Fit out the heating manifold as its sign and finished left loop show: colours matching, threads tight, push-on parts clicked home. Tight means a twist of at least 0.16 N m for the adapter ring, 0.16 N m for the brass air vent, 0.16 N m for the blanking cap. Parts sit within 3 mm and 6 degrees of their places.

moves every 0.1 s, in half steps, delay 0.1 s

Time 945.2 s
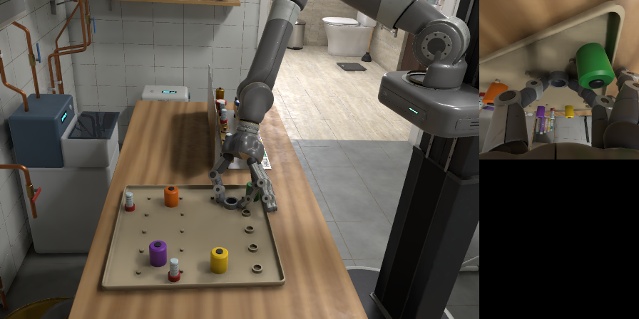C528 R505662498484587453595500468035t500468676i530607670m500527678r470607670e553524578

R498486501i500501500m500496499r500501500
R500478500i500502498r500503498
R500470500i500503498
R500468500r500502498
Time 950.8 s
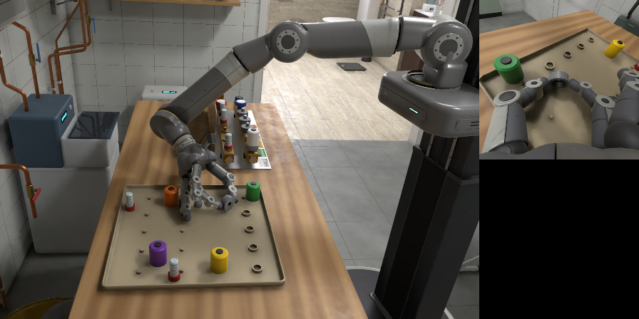C528 R499663495560549437434486426035t500469676i530610668m500527678r470610668e536569544

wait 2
Rt500502500m500496499
Rt500501500m500499500
Rt500499500m500501500
Rt500497500m500503500
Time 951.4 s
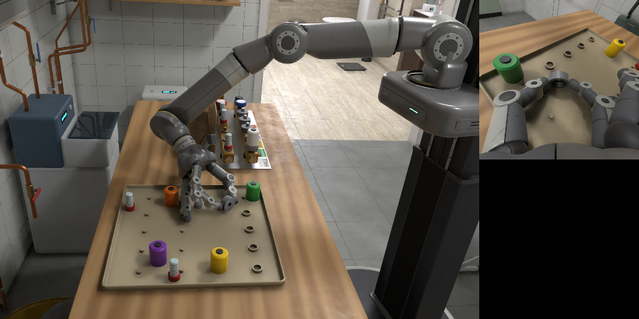C528 R499663495560549437434486426036t500469676i530610668m500528678r470610668e536569544

R500500500t500496500m500503500
Rt500493500i500502499m500506500r500502499
Rt500487500i500508495m500510499r500508495
Rt500486500i500510493r500510492
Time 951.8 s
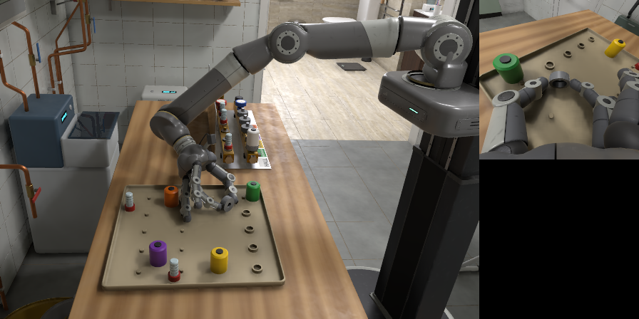C528 R499663495560549437434486426042t500467675i530611667m500532679r470611667e536569544

Rt500487500i500509493m500505500r500509493
Rt500490500i500506495r500507494
Rt500492500i500504496
Rt500494501i500503497
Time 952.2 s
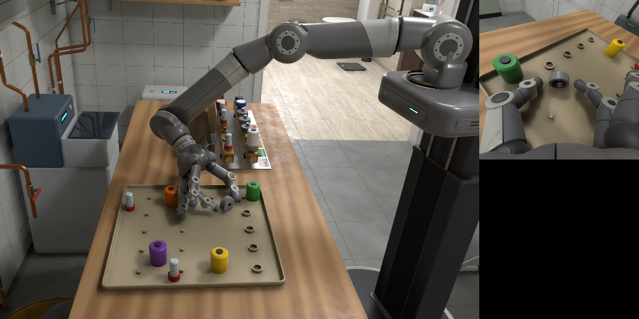C528 R499663495560549437434486426060t500456675i530622660m500540678r470622659e536569544

hold
Rr500501499
R502500501t500496501
R502496501t500497501
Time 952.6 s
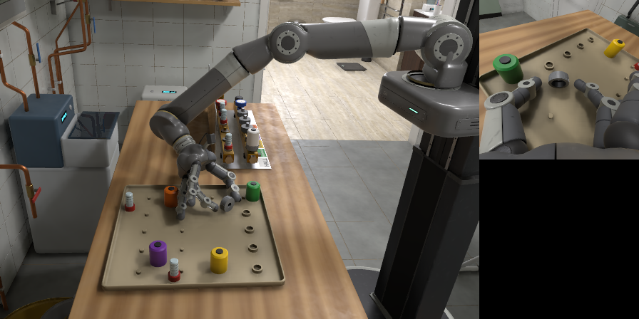C528 R499663495560549437434486426062t500454675i530624657m500540678r470624657e536569544

R500490500t500498501
R500478500t500503500
R500466500t500506500
R500454500
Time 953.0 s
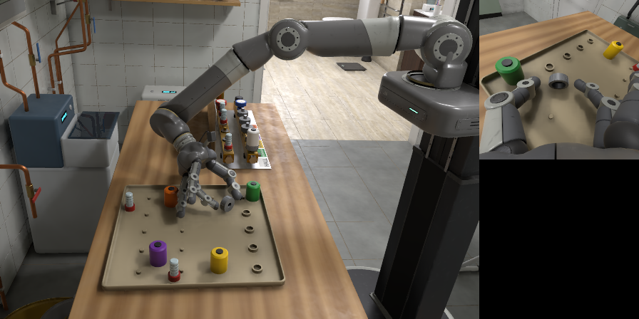C528 R499660495560549437434486426064t500452676i530624657m500540678r470625657e536566545

R500450500
R500454500
R500466500
R500482500
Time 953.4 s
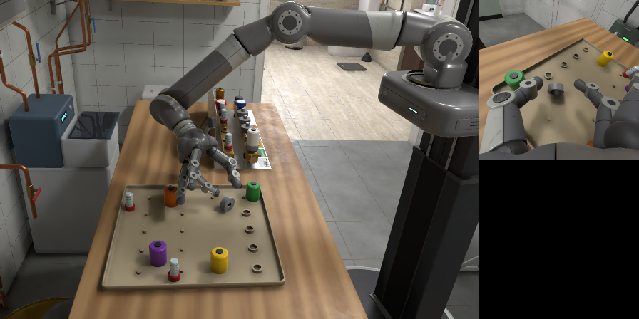C528 R499650495560550437434486426060t500457676i530624657m500540678r470625657e536556546

hold
hold
R503496497508502512500t500502500m500499500
R505492496516504525500t500503499i500499501m500495499r500499501
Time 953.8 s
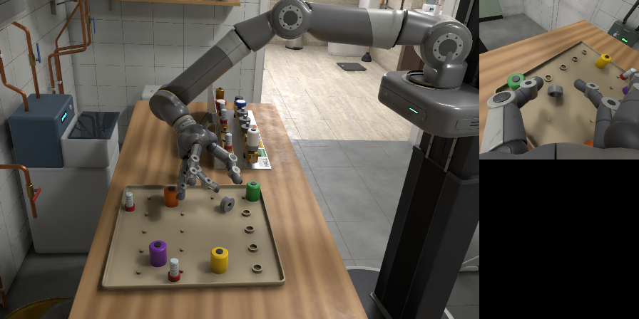C528 R499648495560549437434486426059t500457676i530624657m500540678r470625657e536555546

R508486498519504530500t500502500i500501500m500499500r500501500
R507490496520502532500t500501500
R505492496522502531500e527400471
R505492496521504529500
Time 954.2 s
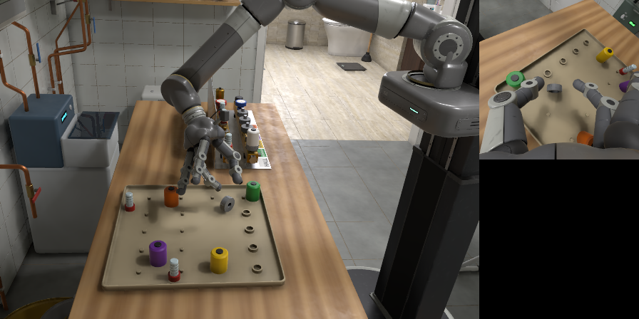C528 R500647494546568443435482426055t500459676i530625656m500538678r470626656e540533545

R507490494521504529500
R507492496524504530500
R509492495524504530500
R509494495523504529500
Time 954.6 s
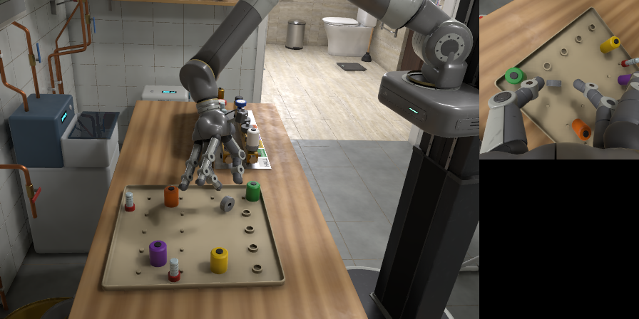C528 R501645493528585454437480425056t500459676i530625657m500538678r470624658e547514538

R507498494523504529500
R506500492523504529500
R507502494523504529500
R507504494525504526500
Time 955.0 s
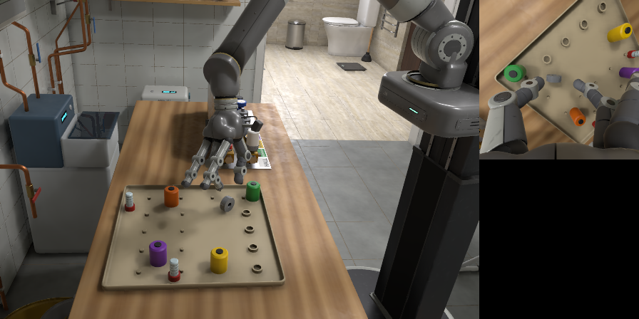C528 R502645492507595469439480424056t500459676i530625657m500538678r470623658e555501529

R507504496525506526500
R507506494525506528500
R505506494525506526500
R505506494524506524500
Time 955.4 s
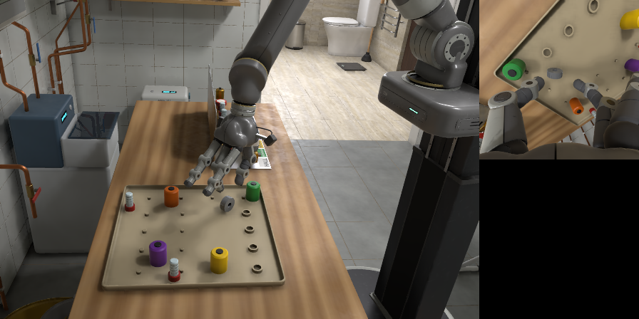C528 R503646492486598486439481423056t500459676i530625657m500538678r470623658e563495515

R503506495523504522500e546506394
R503506497523504520500
R503506497520504519500
R503506495520504519500
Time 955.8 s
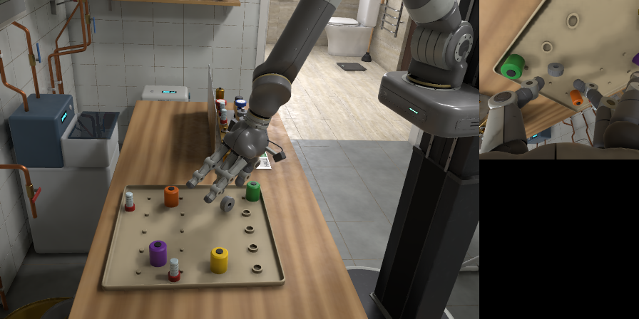C528 R504647491470595503439483423056t500459676i530625657m500538678r470623658e573495494

R503508497522506518500
R503508497522506518500
R501508496523506520500
R501508496525506522500e594590382
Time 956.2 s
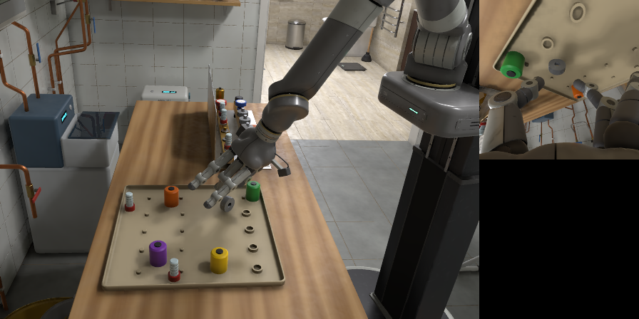C528 R504648491458589517438486423056t500459676i530625657m500538678r470623658e586504471

R503508495528506523500
R502508493528506525500
R500510494528508525500
R501510496528508525500e606648435
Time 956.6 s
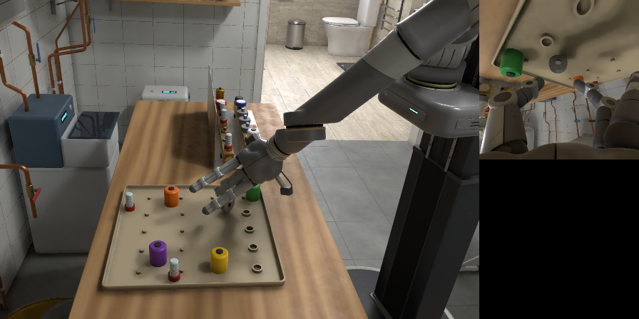C528 R504650490446576535436489424056t500459676i530625657m500538678r470623658e607525448

R501508498520504517500e567602465
hold
hold
R498500501
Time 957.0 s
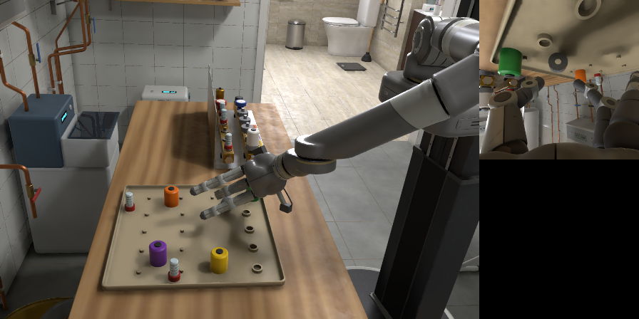C528 R504651490439564546435492425056t500459676i530625657m500538678r470623658e621545439

hold
hold
R500520500
R498538501
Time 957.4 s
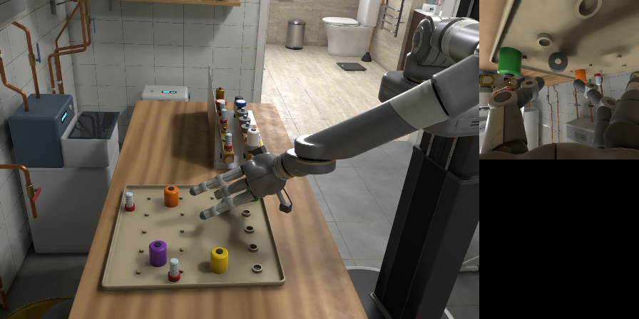C528 R504651490439564546435492425056t500459676i530625657m500538678r470623658e621545439

R498542501
R500536500
R500528500500500500500
R500520500
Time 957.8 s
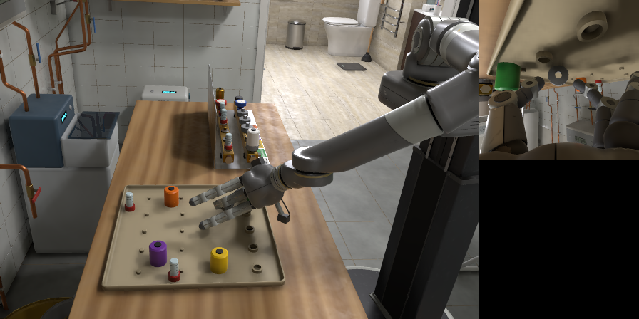C528 R504659490439564547435492425056t500459676i530625657m500538678r470623658e620552438

R501512502
R500504500
hold
R500500500
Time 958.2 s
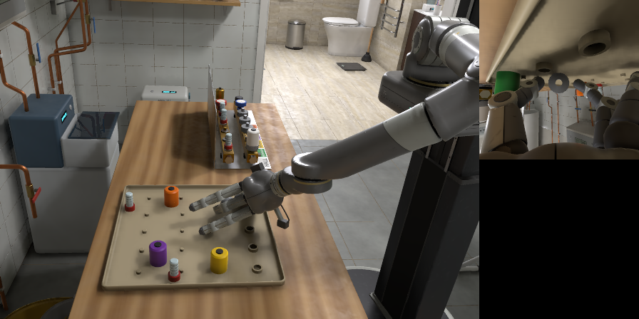C528 R504662490439564547435492425056t500459676i530625657m500538678r470623658e620555438

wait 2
Rt500505500m500495500r500501499
hold
Rt500505500m500495500
Rt500506500m500495500r500502498
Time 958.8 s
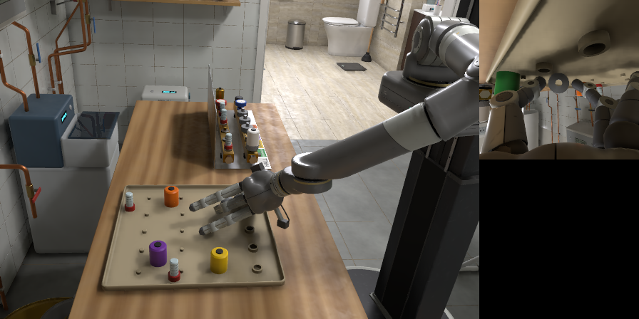C528 R504662490439564547435492425048t500463676i530625657m500534678r470623659e620555438

Rt500506500m500495500
Rt500506500m500495500
Rt500506500m500495500
Rt500506500m500495500
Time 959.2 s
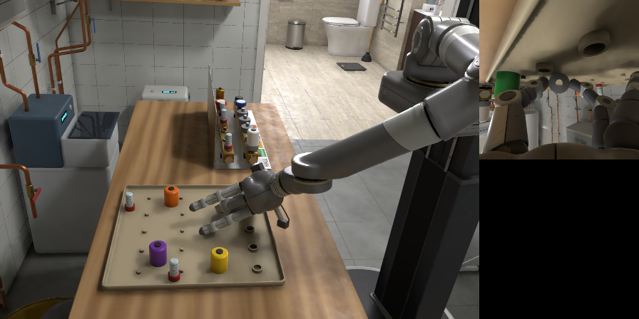C528 R504662490439564547435492425037t500469676i530625657m500529678r470622659e620555438

Rt500502499i500498502m500495499r500502498
Rt500503498i500494505m500493497r500498501
Ri500493506r500496504
Rt500506499i500493506m500492498r500496503
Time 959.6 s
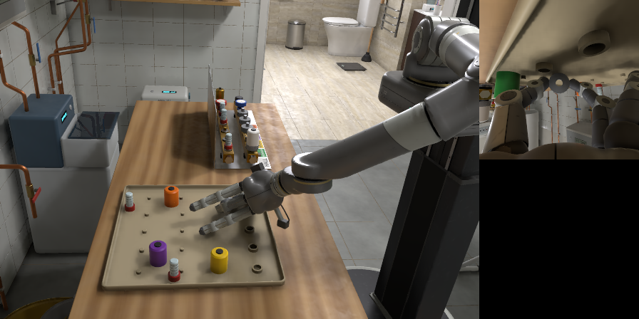C528 R504662490439564547435492425035t500470676i530621660m500528678r470619662e620555438

Ri500492506m500493499r500497502
Rr500496503
Ri500497502r500494504
Ri500496503m500492498
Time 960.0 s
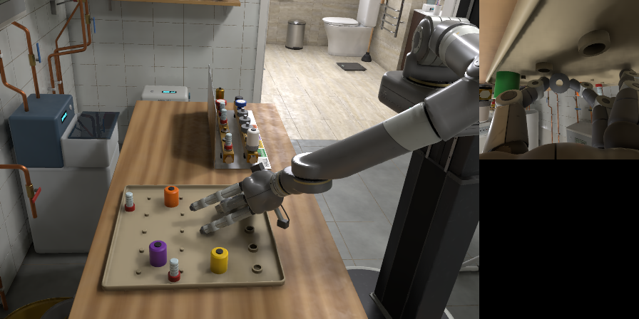C528 R504662490439564547435492425035t500471676i530613667m500528678r470614666e620555438

R500496500
R500492500r500496502
R500484500
R501478502i500501499r500496502
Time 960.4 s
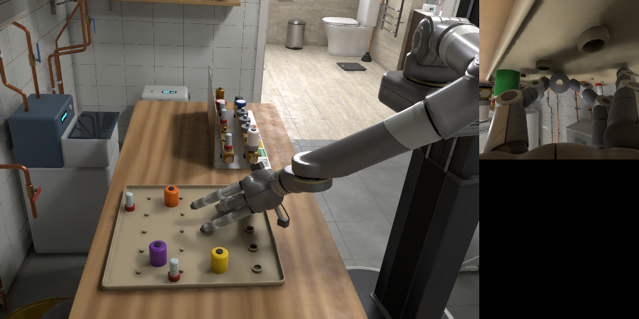C528 R504661490439564547435492425035t500471676i530610669m500528678r470608669e620554438

R501472502
R501470502
R500480500i500498501
R500492500
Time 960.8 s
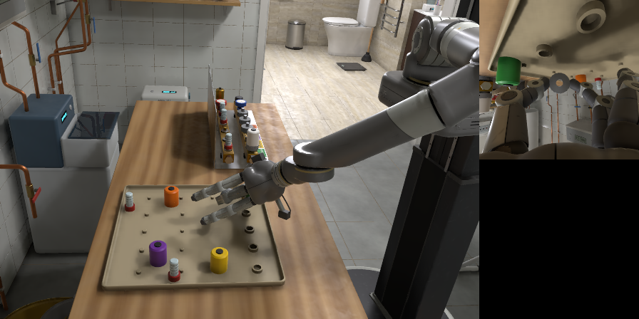C528 R504655490439564546435492425035t500471676i530610668m500528678r470605671e621549439

hold
Ri500497502
R500498500499500498500
R498490501491500490500
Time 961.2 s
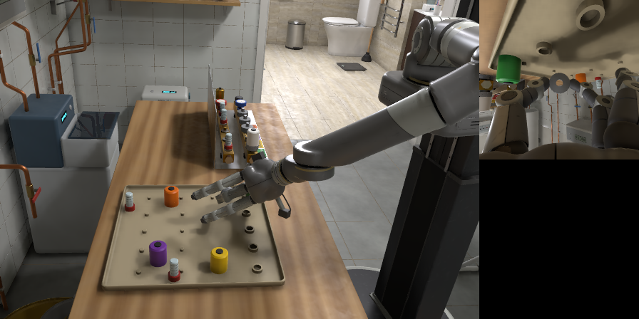C528 R504654490439564546435492425035t500471676i530607670m500528678r470605671e621548439

R494478502482500480500e425390537
R490476501477498473500
R484476496475498472500
R478480490475500472500
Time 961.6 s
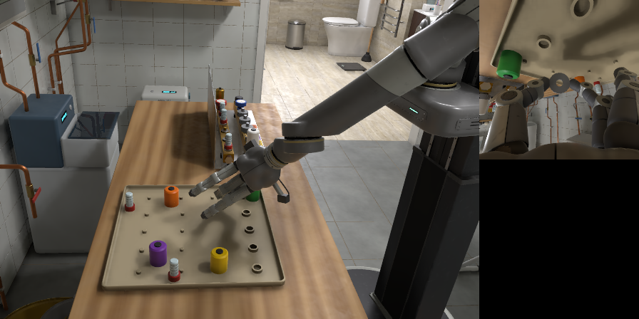C528 R503651490449578537434493425035t500471676i530606671m500528678r470605671e607529446

R476484489475498472500
R475488487474498470500e403428608
R475490487476498470500e411448606
R477496486476498470500e413466606
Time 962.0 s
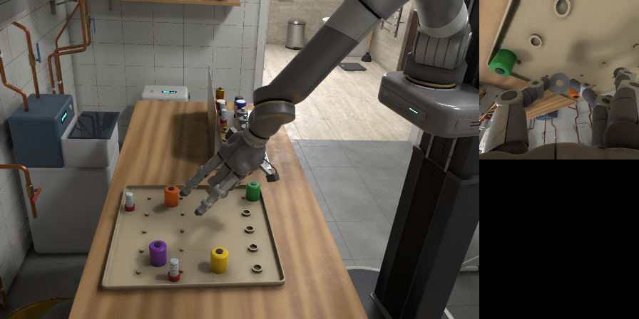C528 R498648487467592521433493426035t500471676i530606671m500528678r470605671e585509467

R475500487474498470500
R476510490474496470500
R479516494476496470500
R486522494476496470500
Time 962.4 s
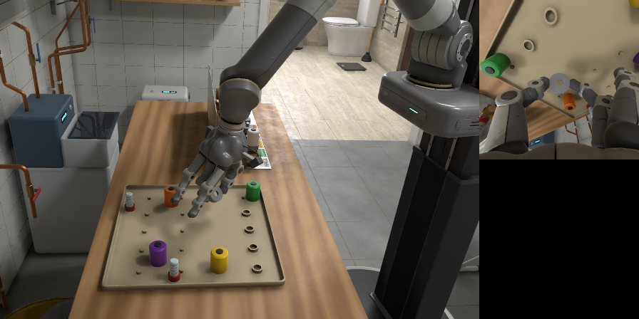C528 R494649484488599505434496425035t500471676i530606671m500528678r470605671e568505488

R488524495476498470500
R492528500476498470500
R492530502476496470500
R494530502478496469500
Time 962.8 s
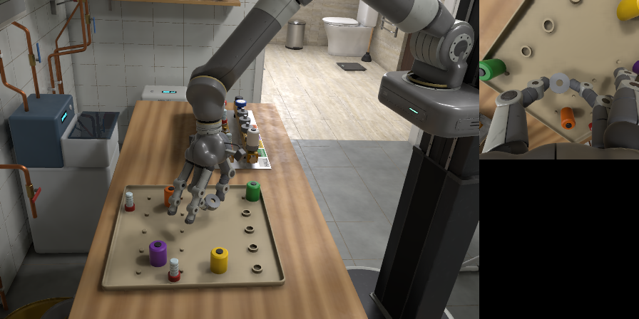C528 R492654483510599489435498424035t500471676i530606671m500528678r470605671e554513503

R496528501479496471500
R498518501486498481500
R499508502494500493500
hold
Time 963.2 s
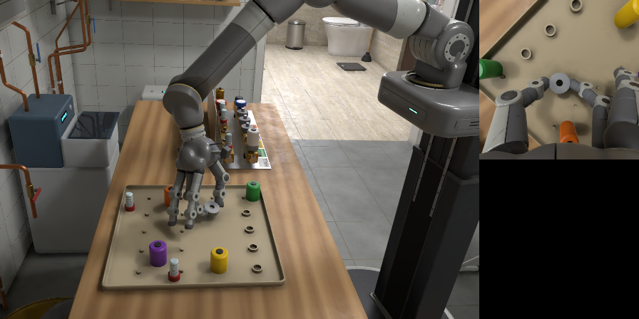C528 R491659483527594478437500422035t500471676i530606671m500528678r470605671e544526512

hold
hold
R500504500
R502508499
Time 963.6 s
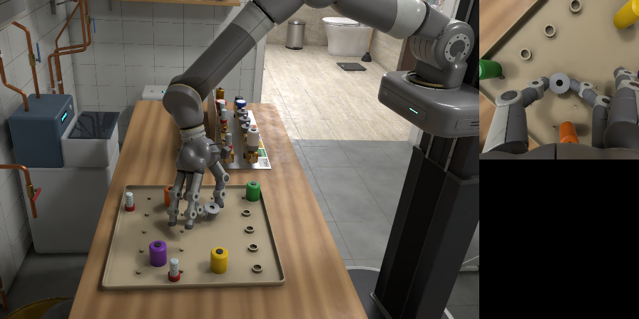C528 R491659483527594478437499422035t500471676i530606671m500528678r470605671e544527513

R502512499
R500512500
R498508501
R501506502
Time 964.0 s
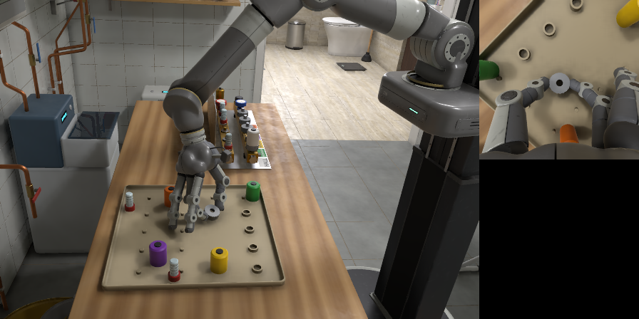C528 R491661483527594478437499422035t500471676i530606671m500528678r470605671e543528513

R501504502
hold
hold
Rt500504499m500494499
